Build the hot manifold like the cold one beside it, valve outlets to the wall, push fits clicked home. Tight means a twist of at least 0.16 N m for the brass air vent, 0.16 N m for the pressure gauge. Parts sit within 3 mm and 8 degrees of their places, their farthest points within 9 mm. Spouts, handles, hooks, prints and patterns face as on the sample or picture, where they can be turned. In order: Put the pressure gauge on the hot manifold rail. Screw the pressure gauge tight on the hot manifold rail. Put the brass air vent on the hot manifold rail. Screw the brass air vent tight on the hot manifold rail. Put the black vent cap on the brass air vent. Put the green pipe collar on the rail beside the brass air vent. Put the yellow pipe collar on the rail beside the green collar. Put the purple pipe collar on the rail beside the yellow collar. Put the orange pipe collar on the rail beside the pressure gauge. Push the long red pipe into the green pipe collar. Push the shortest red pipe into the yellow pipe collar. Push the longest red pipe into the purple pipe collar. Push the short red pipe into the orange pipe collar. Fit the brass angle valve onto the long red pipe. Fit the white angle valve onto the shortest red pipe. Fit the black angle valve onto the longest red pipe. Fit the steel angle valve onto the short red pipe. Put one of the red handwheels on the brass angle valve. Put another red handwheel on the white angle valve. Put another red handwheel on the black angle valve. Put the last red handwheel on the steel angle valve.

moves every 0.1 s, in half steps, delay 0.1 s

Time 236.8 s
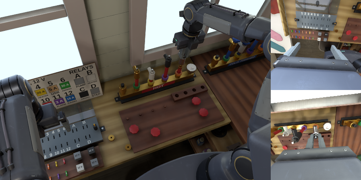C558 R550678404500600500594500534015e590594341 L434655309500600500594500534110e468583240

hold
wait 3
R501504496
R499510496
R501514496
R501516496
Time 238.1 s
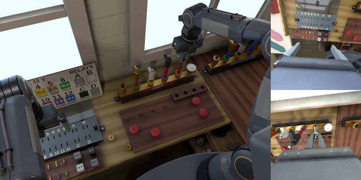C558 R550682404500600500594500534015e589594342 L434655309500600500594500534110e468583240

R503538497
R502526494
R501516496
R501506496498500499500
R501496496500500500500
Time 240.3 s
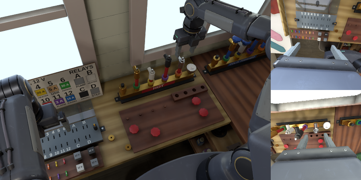C558 R550670403500600500594500534056e590592338 L434655309500600500594500534110e468583240

R452498438500504500500
R446536431500504500500
R445554429500504500500
R445558429500504500500
R443558428499504502500
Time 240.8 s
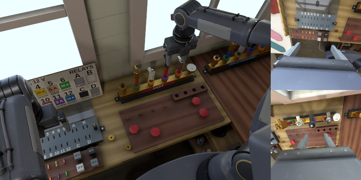C558 R538671388500600500595500531056e588588332 L434655309500600500594500534110e468583240

R445558429499504502500
R445558429500506500500
R445558429500506500500
R446556431499504502500
R446556431499504502500
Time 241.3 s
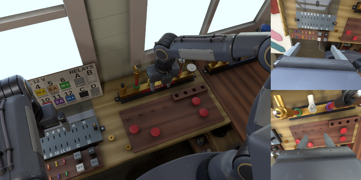C558 R522687369500600500597499526056e579588332 L434655309500600500594500534110e468583240

R445558429500504500500
R444558431500504500500
R446558431499506502500
R450554433
R453550436500504500500
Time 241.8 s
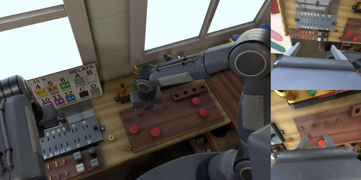C558 R508703351500600500598500522056e562592331 L434655309500600500594500534110e468583240

R461540450500504500500
R473528464499504502500
R484516479
R493508489500502500500
R498502495
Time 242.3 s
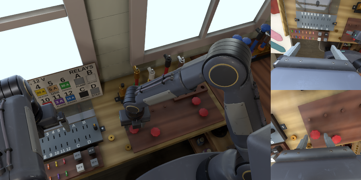C558 R498713339500600500598500519056e549596328 L434655309500600500594500534110e468583240

hold
hold
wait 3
R504512499
R504524499
R504528499
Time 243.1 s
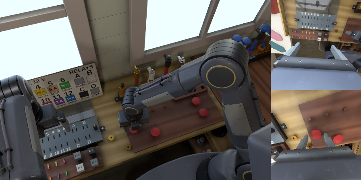C558 R498715338500600500598500518056e548597328 L434655309500600500594500534110e468583240

R503522499
R503512499
hold
hold
R501498498499500502471
hold
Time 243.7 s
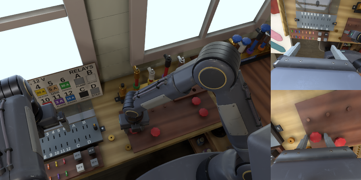C558 R498720338501600500598499518056e545599329 L434655309500600500594500534110e468583240

R503500499
hold
hold
hold
R503496499
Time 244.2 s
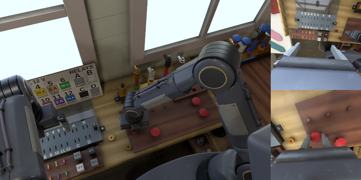C558 R498720338500600500598500518038e545599329 L434655309500600500594500534110e468583240

R502482501
R502464501
R501436498
R502414501
R503402510500504500500
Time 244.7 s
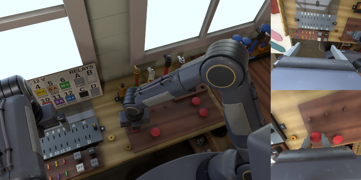C558 R498712338500600500598500518038e550596328 L434655309500600500594500534110e468583240

R504402525500506500500
R505410544500508500500
R508420560500510500500
R509428576501512498500
R507438579501512498500
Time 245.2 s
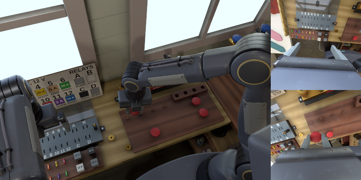C558 R498688347499600500599501512038e562589325 L434655309500600500594500534110e468583240

R507442586500512500500
R509448586500512500500
R509450591502512501500
R510454589502512501500
R509466580502510501500
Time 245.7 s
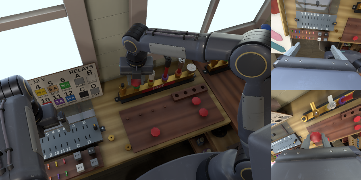C558 R500673370500600500600500501038e564591331 L434655309500600500594500534110e468583240

R507480569500508500500
R505498544
R503510522
R502510507
hold
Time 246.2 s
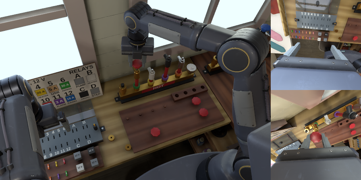C558 R501669386500600499600500496038e561596337 L434655309500600500594500534110e468583240

R503500499
R503498499
hold
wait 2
R501504498
R501508496
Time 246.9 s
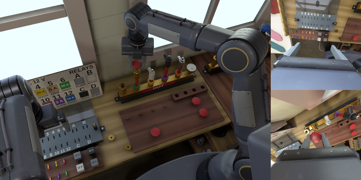C558 R501670386500600500600500496038e561596337 L434655309500600500594500534110e468583240

R503514497
R503514497
R503514499
R503512499
R503518499
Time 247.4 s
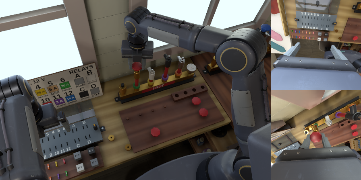C558 R501674386500600500600500496038e561597338 L434655309500600500594500534110e468583240

R503522497
R505526498499500497500
R505532498
R503526497
R503516497
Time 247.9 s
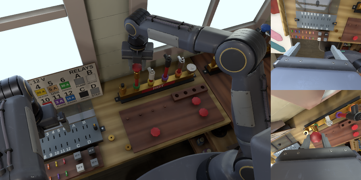C558 R501675386500600500600500496038e560597338 L434655309500600500594500534110e468583240

R503504499498500499500
R503494499500500500500
R503492499
hold
hold
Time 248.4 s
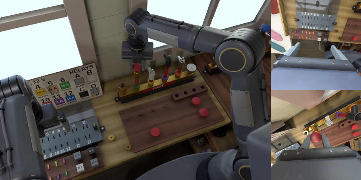C558 R501675386500600500600500496038e560597338 L434655309500600500594500534110e468583240

hold
R503492499502500501519
hold
hold
hold
hold
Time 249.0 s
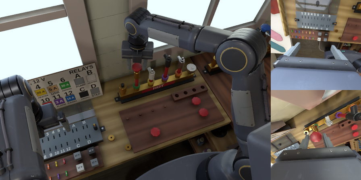C558 R501674386500600500600500495055e561597338 L434655309500600500594500534110e468583240

hold
R503498499
R503482497
R502464494
R508452479e517486489
R516456461500502500500
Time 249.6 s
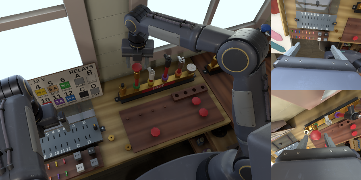C558 R501670386500600501600500496057e561596337 L434655309500600500594500534110e468583240

R526498441
R529546427
R531568422498502499500
R531570422
R531572422
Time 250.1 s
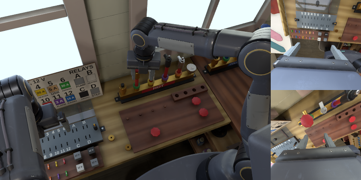C558 R507674370500600500600500494057e569589330 L434655309500600500594500534110e468583240

R531572422500502500500
R531572422
R531574422500502500500
R530572424
R530574424
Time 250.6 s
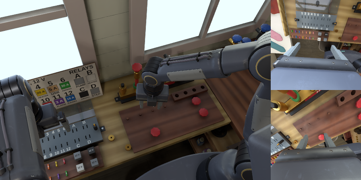C558 R514694350500600500600500493057e571586325 L434655309500600500594500534110e468583240

R525570437500502500500
R520566452
R512550473
R506532489
R503516497
